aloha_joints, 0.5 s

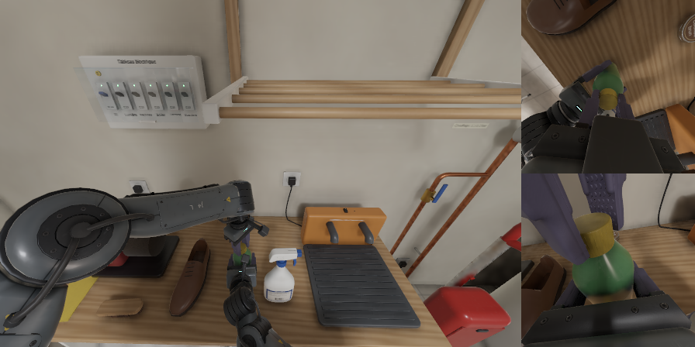R joints 44 -3 -75 71 30 -52 -140, 641 151 107, 89 21 -40, 23 -97 0, 70. L joints 119 5 -145 69 -48 44 -141, 625 147 199, 0 0 -100, 88 -47 0, 32. Torso joints 475. Base. Head 10 32. Camera 248 15 751, 84 14 -53, 17 -99 0
[2.072, 0.089, -2.535, 1.205, -0.838, 0.770, -2.469, 0.34, 0.765, -0.047, -1.309, 1.242, 0.518, -0.900, -2.438, 0.75, 0.475, 0.000, 0.000, 0.000, 0.168, 0.558]

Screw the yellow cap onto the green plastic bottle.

[2.062, 0.092, -2.517, 1.190, -0.868, 0.772, -2.598, 0.00, 0.763, -0.042, -1.305, 1.249, 0.510, -0.897, -2.438, 0.64, 0.475, 0.000, 0.000, 0.000, 0.167, 0.559]
